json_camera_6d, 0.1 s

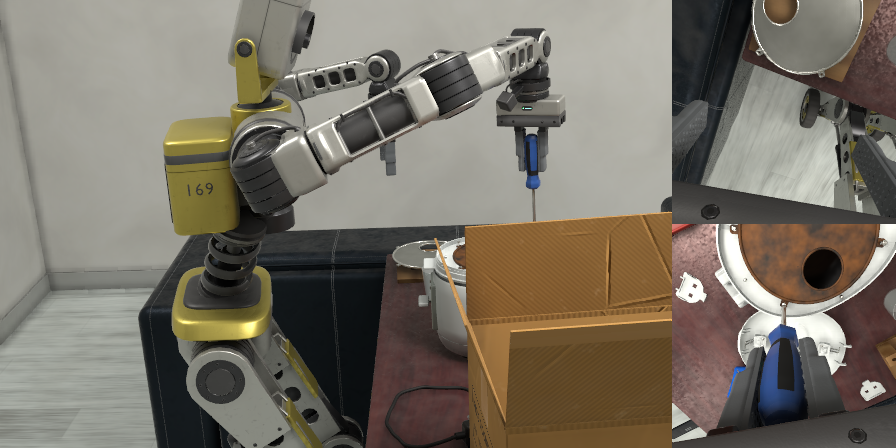R 349 -107 1721, 10 94 32, -90 -6 43, 24. L 112 -134 2094, 7 94 33, 6 33 -94, 110. Base. Camera 817, -7 -94 -33
{"right": {"position": [0.349, -0.107, 1.721], "rotation": [-0.422, 0.333, -0.843, -0.901, -0.056, 0.429], "gripper": 0.024}, "left": {"position": [0.112, -0.134, 2.094], "rotation": [0.996, -0.085, 0.032, 0.059, 0.328, -0.943], "gripper": 0.110}, "base": [0.000, 0.000, 0.000]}

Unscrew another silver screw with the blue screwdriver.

{"right": {"position": [0.350, -0.100, 1.721], "rotation": [0.060, 0.333, -0.941, -0.994, 0.110, -0.024], "gripper": 0.000}, "left": {"position": [0.113, -0.134, 2.094], "rotation": [0.996, -0.084, 0.033, 0.059, 0.328, -0.943], "gripper": 0.110}, "base": [0.000, 0.000, 0.000]}
